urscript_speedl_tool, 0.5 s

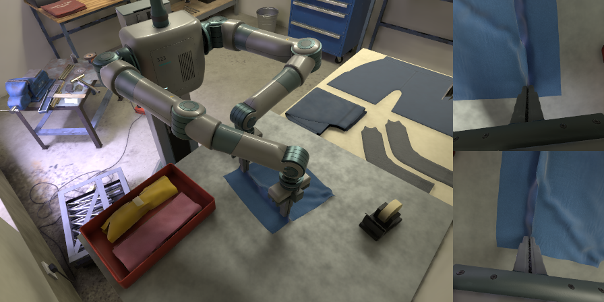R 152 861 512, 0 100 1, 83 0 55, 2. L 25 860 707, 0 100 1, -84 1 -55, 3. Base. Camera 887, -4 73 68, 100 5 0

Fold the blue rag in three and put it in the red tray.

speedl(in_tool([0.006, 0.004, -0.055, 0.00, 0.00, 0.02]), a=5) # right
rq_move(249) # right
speedl(in_tool([-0.007, -0.006, -0.053, -0.02, 0.00, 0.02]), a=5) # left
rq_move(248) # left
set_base([0.000, 0.000, 0.000])
